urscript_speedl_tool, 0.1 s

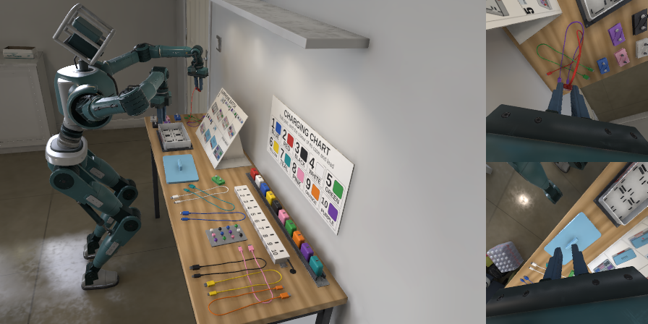R -322 671 1550, 0 100 0, 29 0 96, 19. L -211 687 2084, 5 99 9, -92 2 39, 16. Base. Camera 910, 3 49 87, 100 -6 0

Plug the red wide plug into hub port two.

speedl(in_tool([0.000, 0.000, 0.000, 0.00, 0.00, 0.00]), a=5) # right
rq_move(211) # right
speedl(in_tool([0.045, 0.121, -0.179, 0.05, 0.77, -1.01]), a=5) # left
rq_move(254) # left
set_base([0.000, 0.000, 0.00])
